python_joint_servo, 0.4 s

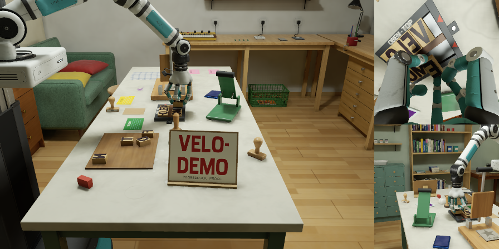R joints -27 62 73 0 46 27, 636 299 61, 0 0 -100, 100 1 0, 34, tips 0 -43 146, 25 -8 109, 9 14 148, -8 13 148, -25 -8 108. Torso joints 766. Base. Camera 688 -1095 558, -2 91 -40, 100 2 0
arm.servo_j([-0.476, 1.074, 1.266, 0.005, 0.800, 0.465])
arm.gripper.move(0.034)
arm.move_thumb(0.000, -0.043, 0.146)
arm.move_index(0.025, -0.008, 0.109)
arm.move_middle(0.009, 0.014, 0.148)
arm.move_ring(-0.008, 0.013, 0.148)
arm.move_little(-0.025, -0.008, 0.108)
torso.move(0.766)
base.move(0.000, 0.000, 0.000)

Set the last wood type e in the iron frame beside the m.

arm.servo_j([-0.474, 1.074, 1.267, 0.005, 0.797, 0.462])
arm.gripper.move(0.019)
arm.move_thumb(0.000, -0.031, 0.143)
arm.move_index(0.026, -0.008, 0.109)
arm.move_middle(0.008, 0.006, 0.145)
arm.move_ring(-0.007, 0.008, 0.145)
